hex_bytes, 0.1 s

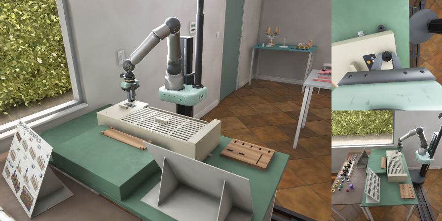R -236 552 1474, 0 100 0, 67 0 74, 26. Base. Camera 688, -1 40 92, 100 2 0

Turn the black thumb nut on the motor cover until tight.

8008008007FF7FCA9ED36800800800
